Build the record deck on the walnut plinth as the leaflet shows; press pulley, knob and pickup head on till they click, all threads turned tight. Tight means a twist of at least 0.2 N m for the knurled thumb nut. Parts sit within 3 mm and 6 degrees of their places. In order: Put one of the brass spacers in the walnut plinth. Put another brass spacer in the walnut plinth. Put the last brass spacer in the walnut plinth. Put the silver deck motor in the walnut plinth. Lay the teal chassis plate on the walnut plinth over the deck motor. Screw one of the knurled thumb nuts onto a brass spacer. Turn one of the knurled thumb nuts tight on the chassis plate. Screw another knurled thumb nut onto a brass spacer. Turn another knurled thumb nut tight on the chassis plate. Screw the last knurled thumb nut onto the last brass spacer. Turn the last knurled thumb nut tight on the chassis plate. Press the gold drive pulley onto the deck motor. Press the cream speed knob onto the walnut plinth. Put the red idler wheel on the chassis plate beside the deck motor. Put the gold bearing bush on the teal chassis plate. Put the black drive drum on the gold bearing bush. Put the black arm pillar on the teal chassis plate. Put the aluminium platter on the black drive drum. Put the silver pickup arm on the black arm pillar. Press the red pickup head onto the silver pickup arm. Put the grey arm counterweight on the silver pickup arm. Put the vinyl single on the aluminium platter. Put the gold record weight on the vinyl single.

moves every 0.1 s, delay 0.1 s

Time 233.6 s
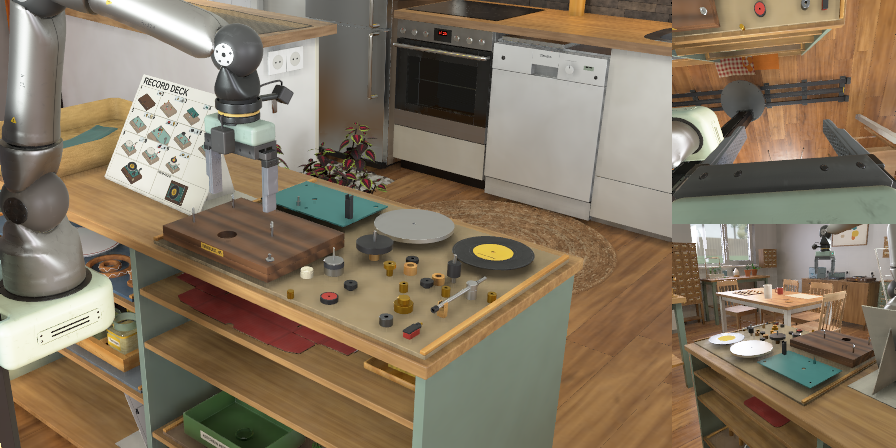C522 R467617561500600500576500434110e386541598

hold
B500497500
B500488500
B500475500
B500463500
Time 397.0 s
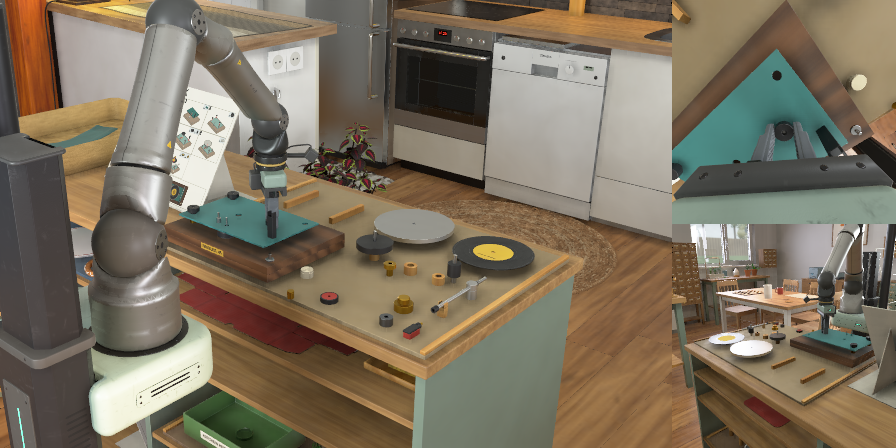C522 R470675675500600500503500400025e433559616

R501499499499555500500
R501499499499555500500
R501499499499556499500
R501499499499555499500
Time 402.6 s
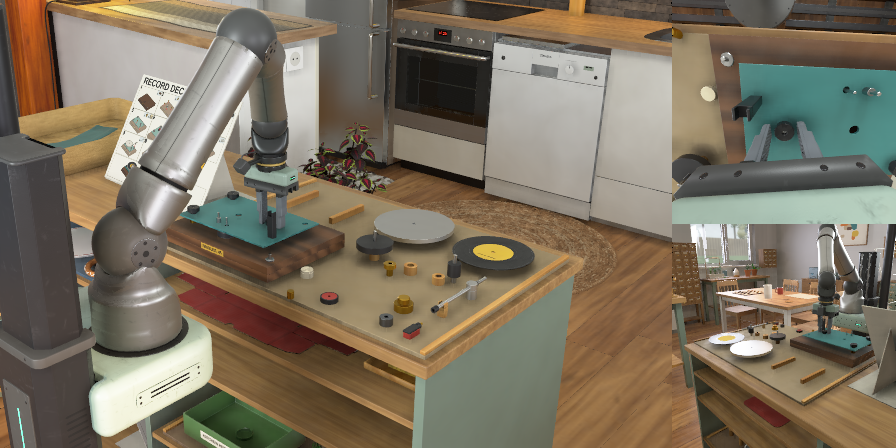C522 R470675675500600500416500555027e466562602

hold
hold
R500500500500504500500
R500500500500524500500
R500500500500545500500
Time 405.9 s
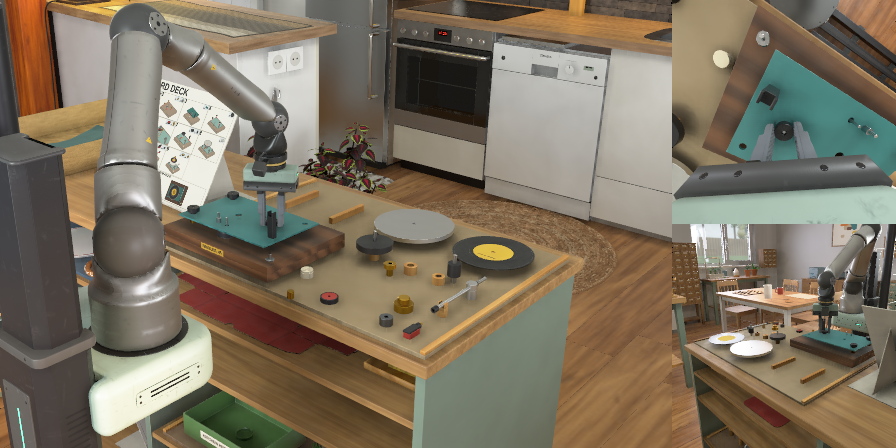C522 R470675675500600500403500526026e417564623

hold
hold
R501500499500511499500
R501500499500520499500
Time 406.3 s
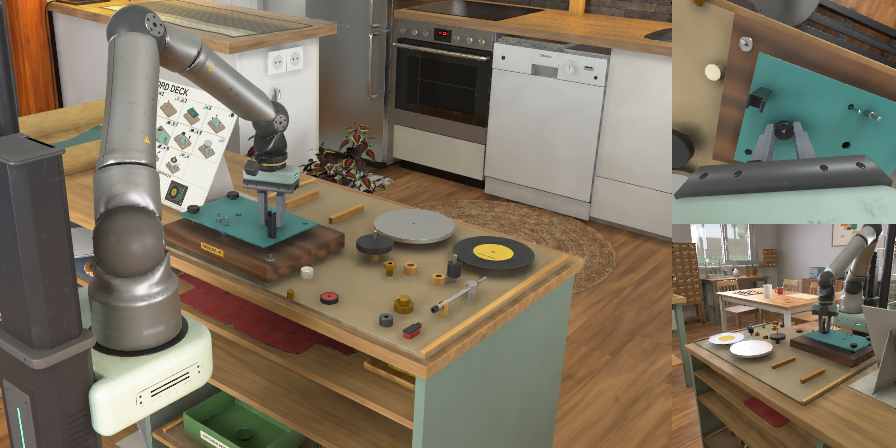C522 R470675675500600500405500532026e416565624

R501500500500514500500
R501500500
hold
hold
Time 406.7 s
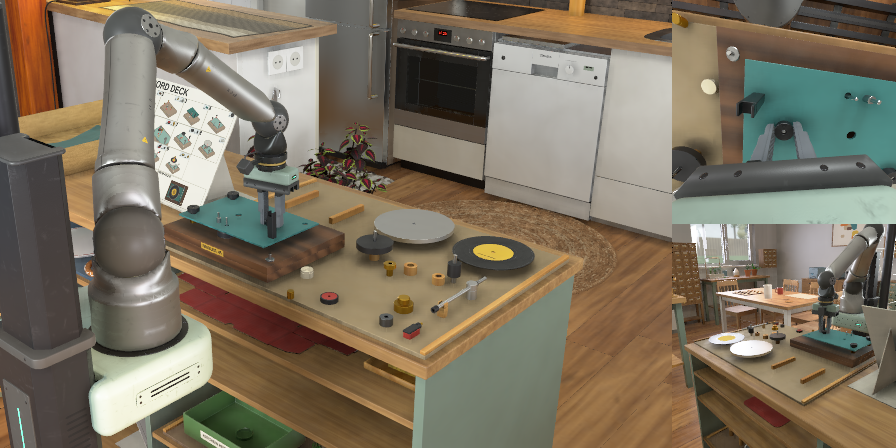C522 R470675675500600500412500547026e415565624

R501500500500511500500
R501500500500520500500
R501500500500515499500
hold
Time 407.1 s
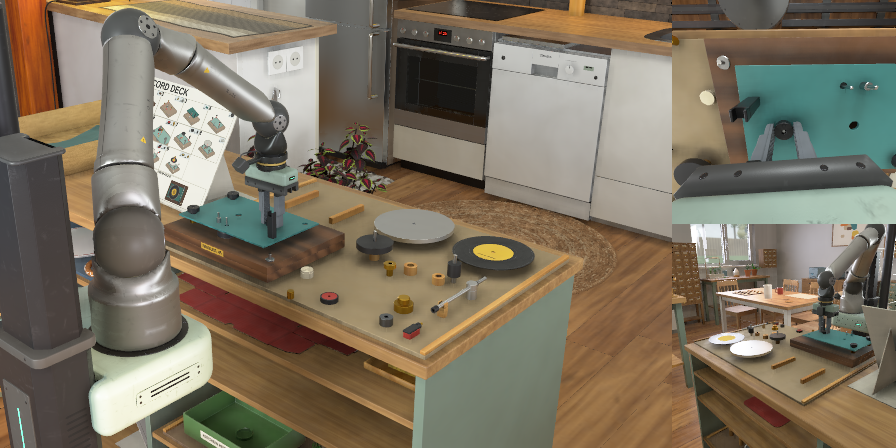C522 R470675675500600500422500563026e413566625

hold
R500500499500500500511
hold
hold
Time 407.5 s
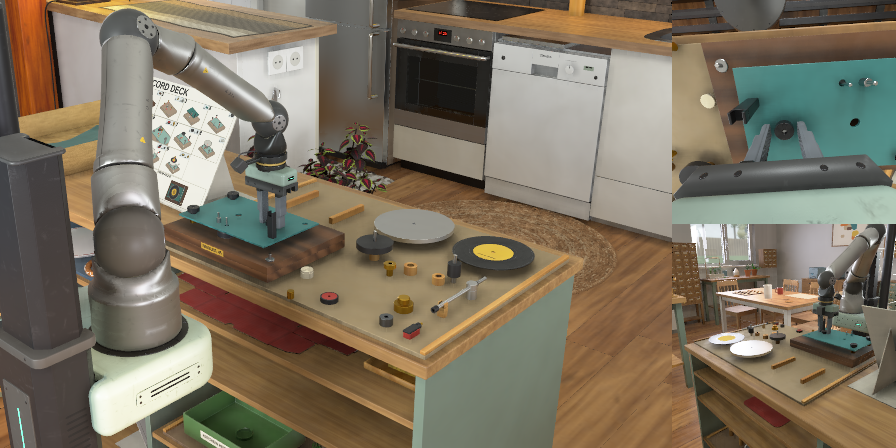C522 R470675675500600500423500563037e413566625

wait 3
R500492500
R500481499499499500500
R501467494500496500500
R503459488500491500500
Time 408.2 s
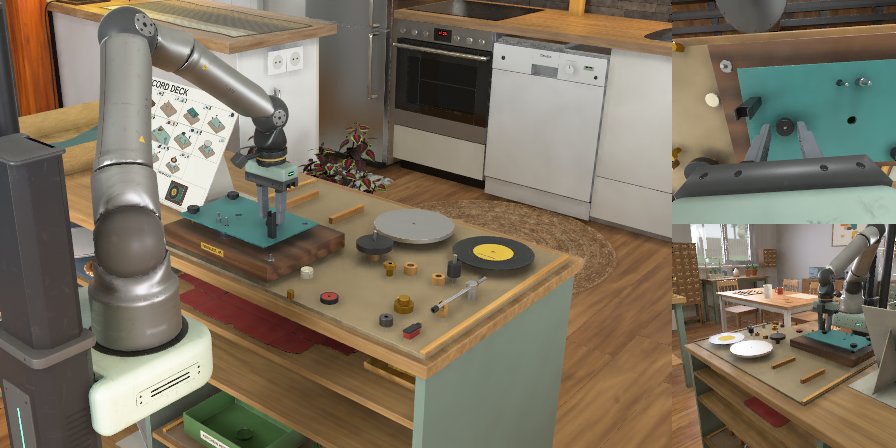C522 R470669675500600500421500562037e412562621

R507466473500487500500
R509480460500485500493
R510497453499483500500
R511510451499481500500
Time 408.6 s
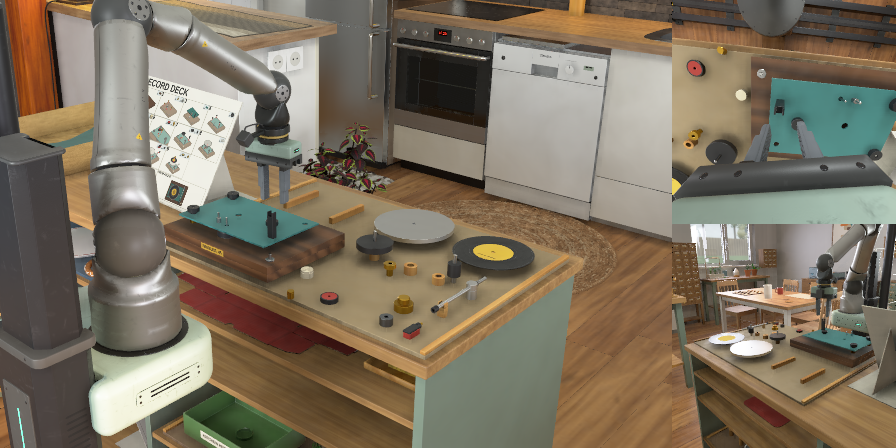C522 R473657661500600501410500544030e416552606

R511520453500481501500
R511525454500481500500
R510528457499482500500
R509530459499483500500
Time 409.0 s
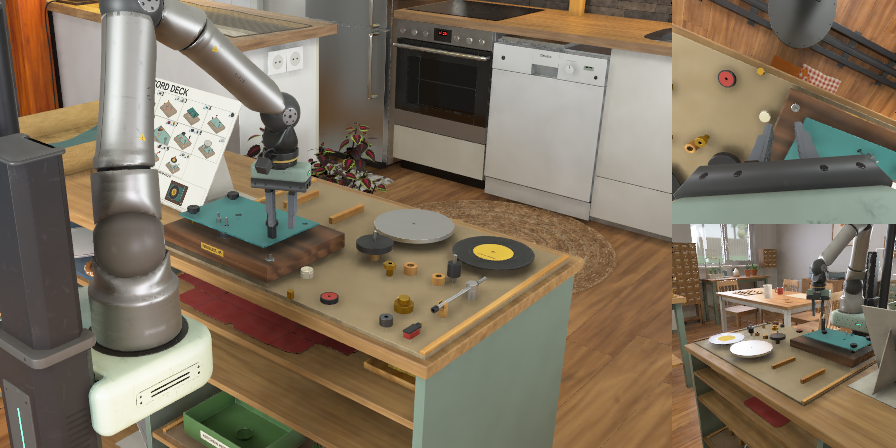C522 R477665642500600500402500520030e422548600

R508530463500486500500
R507528469500489500500
R505522479500493500500
R503515488
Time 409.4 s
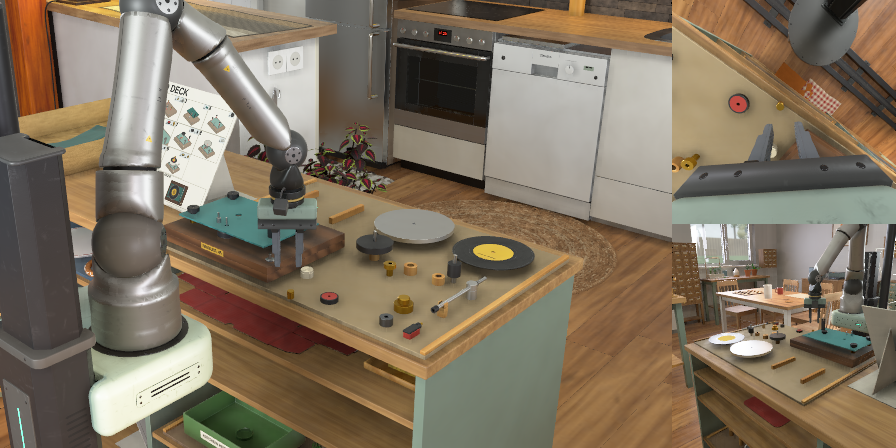C522 R481679625500600500400500496030e432549601

R501508494
R500504498
hold
hold
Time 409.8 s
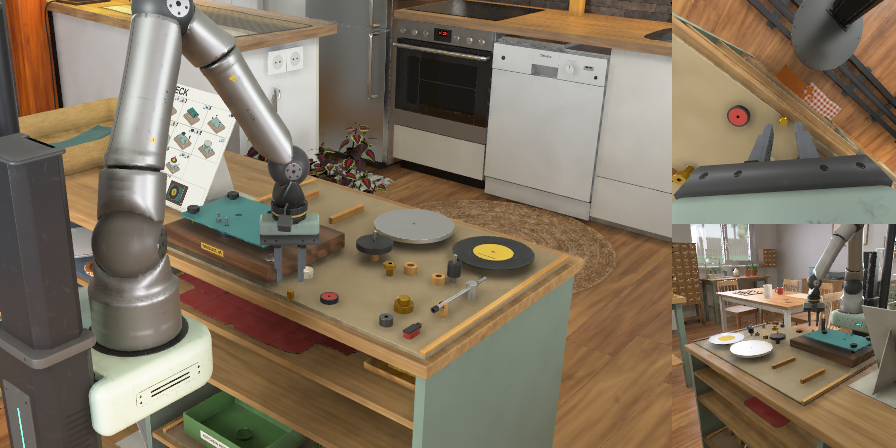C522 R482682622500600500400500495030e433550602

R500500500
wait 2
R501508500
R501516500
R500518500
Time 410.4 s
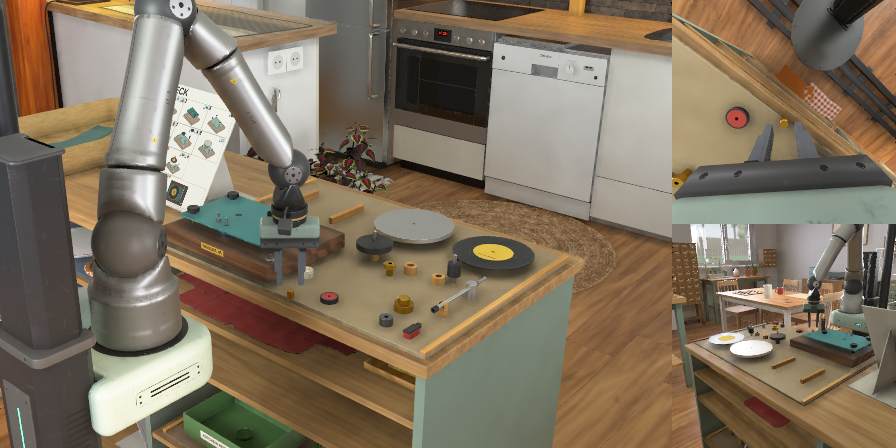C522 R482686622500600500400500495030e435552605

R500516500
R500511500
R500505500
hold
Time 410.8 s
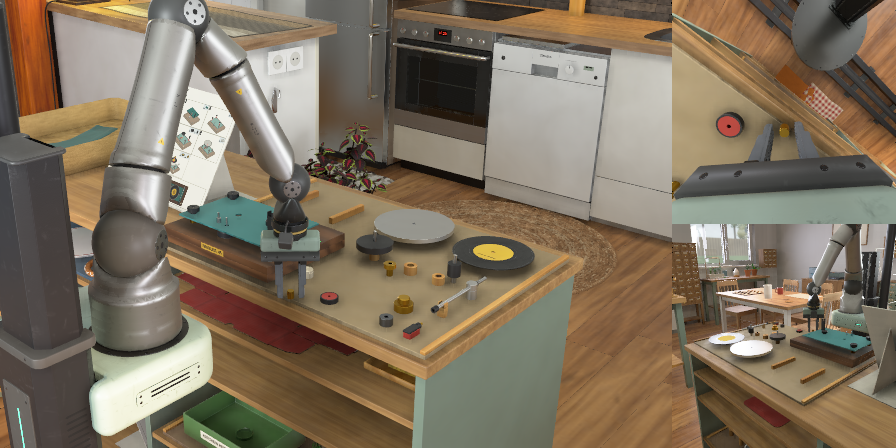C522 R482691622500600500400500496030e438554608

hold
R500500500500500500477
hold
hold
hold
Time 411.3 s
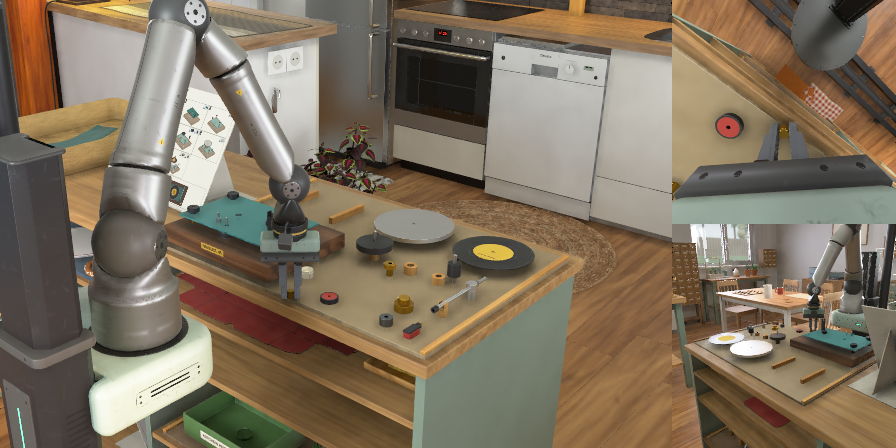C522 R482691622500600500400500496013e438554608

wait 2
R498492503500499500500
R496484507500498500500
R489477517500494500500
R482473528500489500500
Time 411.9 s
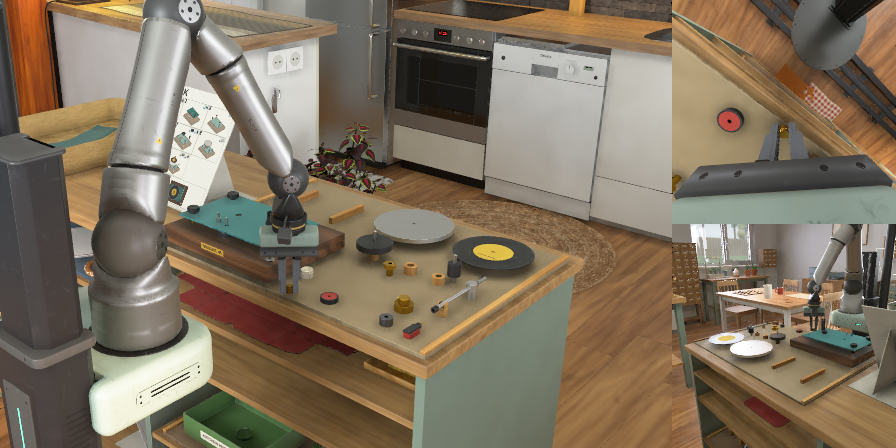C522 R481686625500600500400500493013e433552605

R476472534500485500500
R475475537500483500500
R474478539500481500500
R473479541500480500500
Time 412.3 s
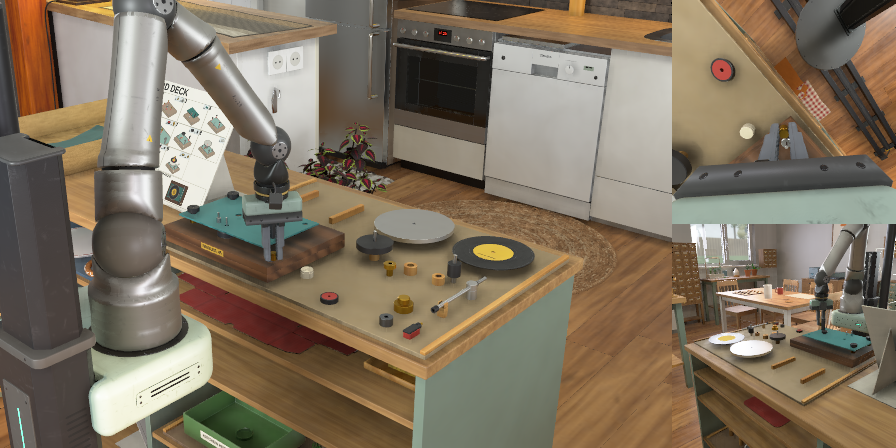C522 R472676638500600500404500473013e425549601

R473481541500480500500
R473484541500480500500e487503506
R472486541500480500500e487505509
R472487541500482500500
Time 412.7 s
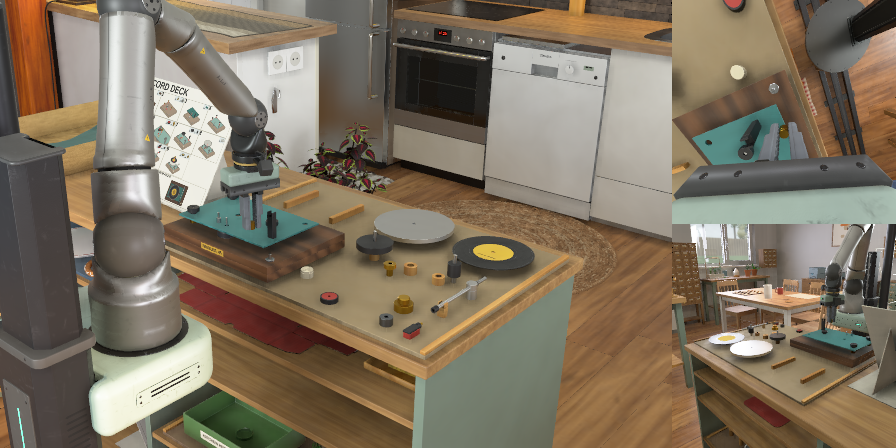C522 R458666658501600500419500441013e417550602

R475492539500485501500
R477498535500489501500
R484503524501493500500
R491506513501497500500
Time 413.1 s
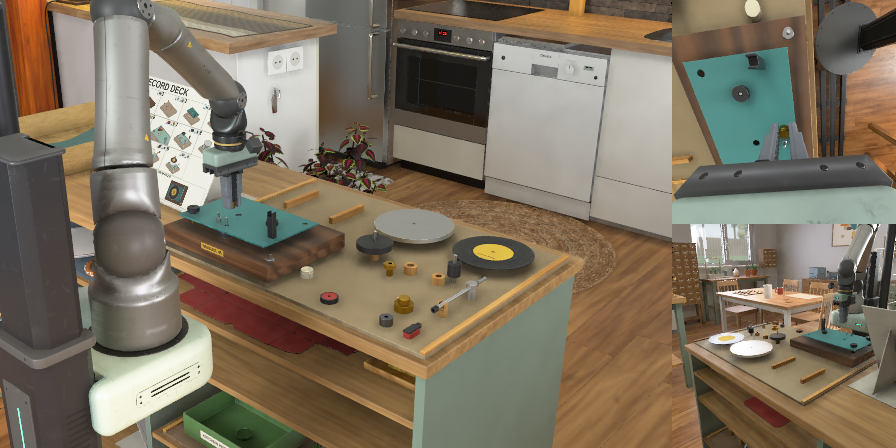C522 R447664675500600499433500426013e414553609

R496506505
R499504502
hold
hold
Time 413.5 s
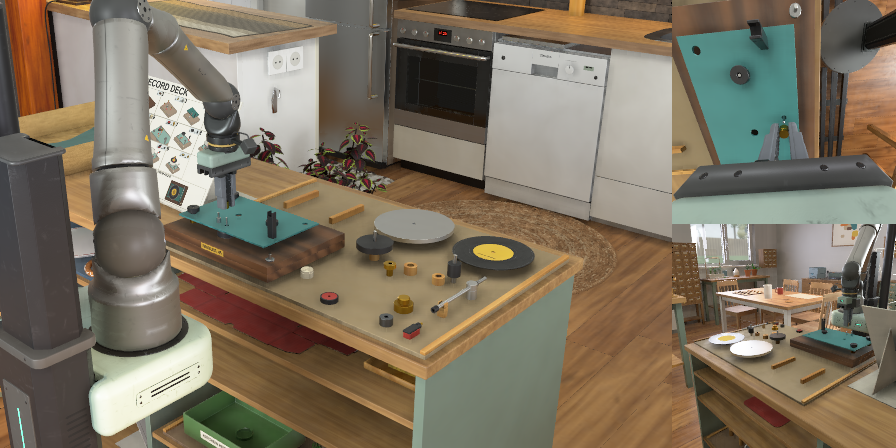C522 R445666677500600500434500425013e414554610

hold
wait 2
R501507500
R501513500
R500513500
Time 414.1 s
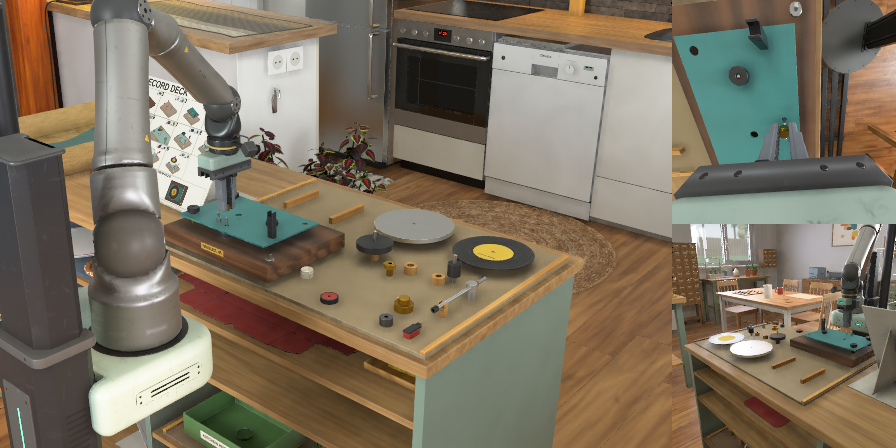C522 R445669677500600500434500425013e414556612

R500510500
R500509500
R500509500
R500507500
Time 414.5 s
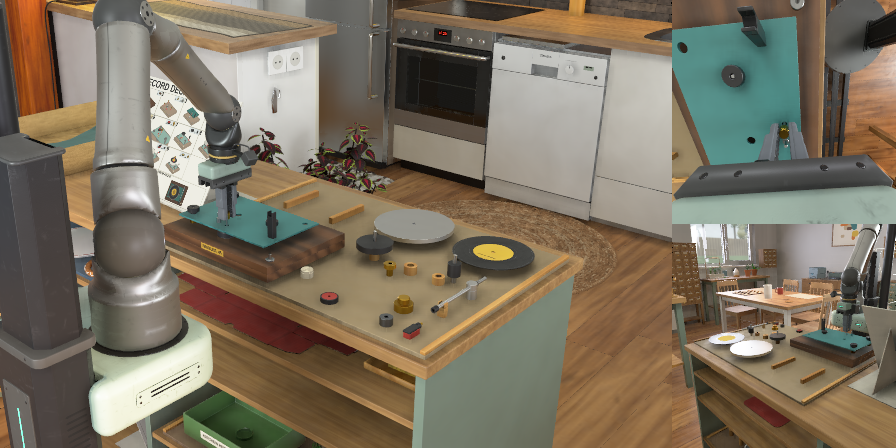C522 R445673677500600500434500425013e414557614

R500503500
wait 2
R500503500
R500506500
R500508499
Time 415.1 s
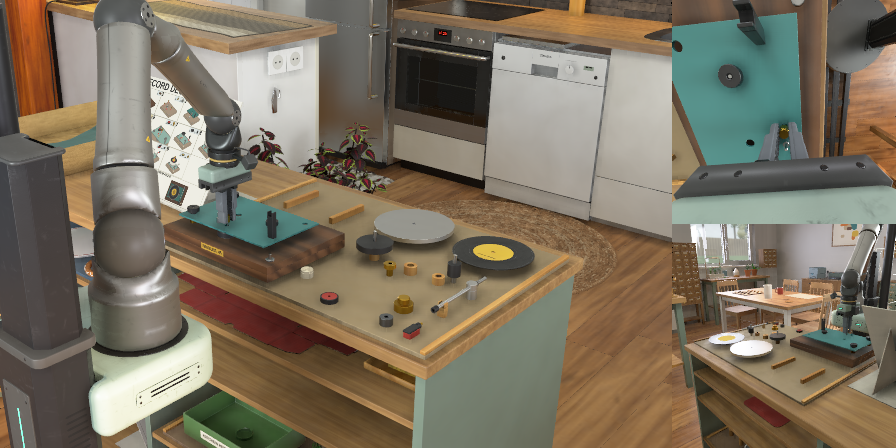C522 R445674677500600500434500425013e414557615

R500509499
hold
R500506500
hold
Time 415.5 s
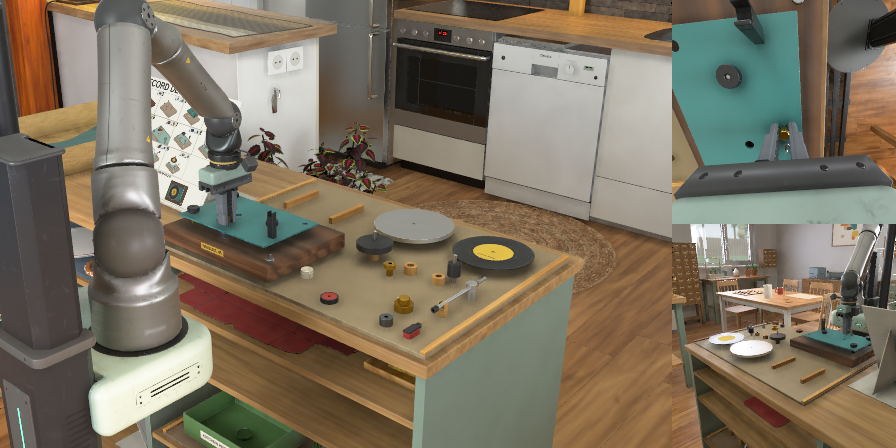C522 R445675677500600500434500425013e414558615

hold
R500502500
R500499500
R500496500
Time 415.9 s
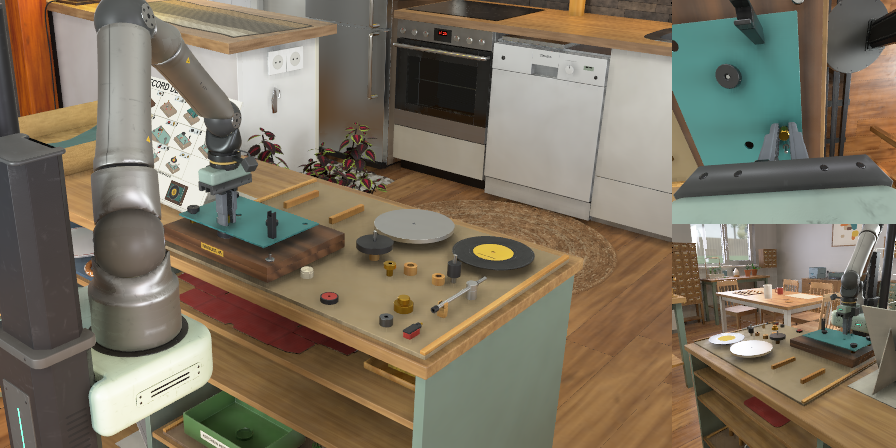C522 R445675677500600500434500425013e414558615

R500494500
R500495500
R500496500
hold
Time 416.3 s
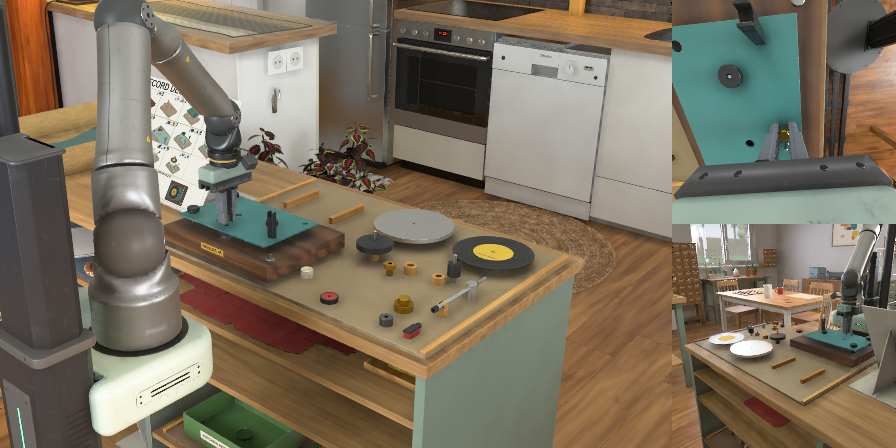C522 R445674677500600500434500425013e414558615

hold
R500498500
R500500500
R500501500
R500503500500500500513
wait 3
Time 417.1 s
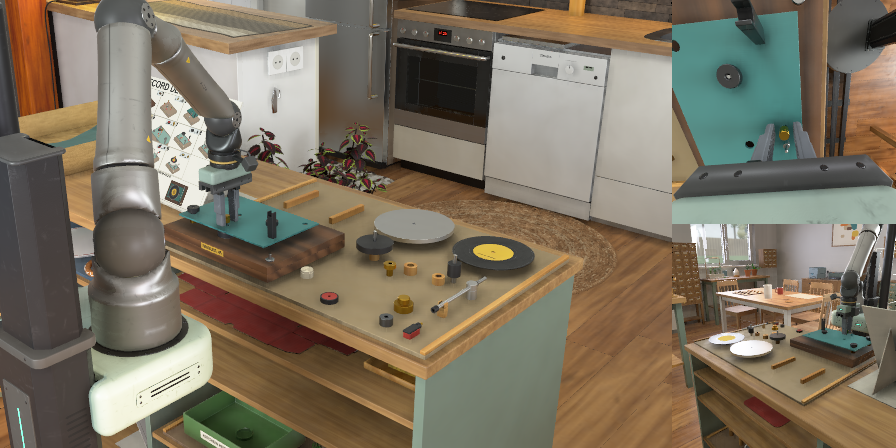C522 R445675677500600500434500425026e414558615

hold
hold
R501493499
R503483498
R510472493
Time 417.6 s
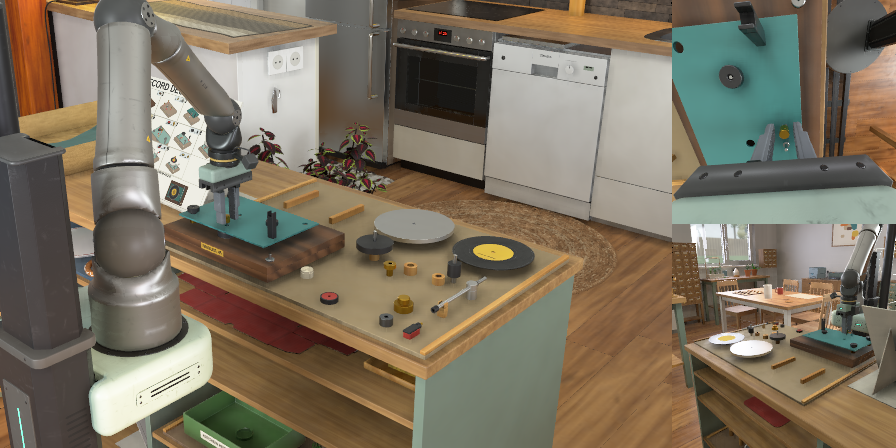C522 R446671676500600500434500425026e414556613

R519466487500500500516
R528470480
R536480475
R540491472
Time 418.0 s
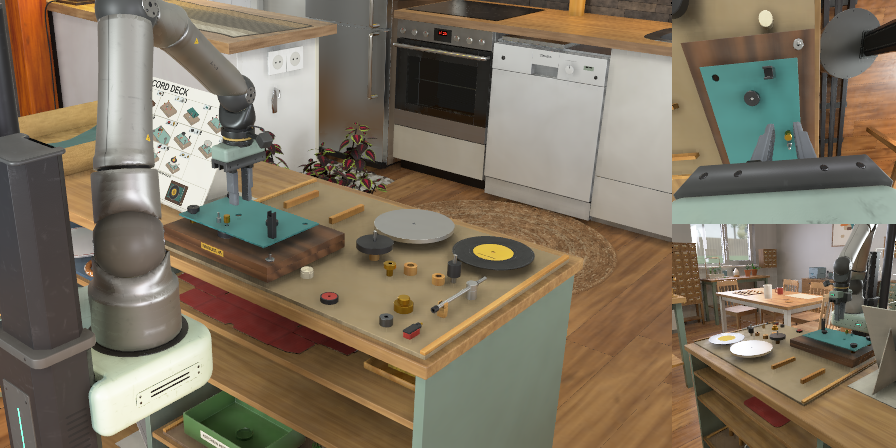C522 R458659668500600500434500425026e419550603

R541499471
R540507472
R539514473
R537522475
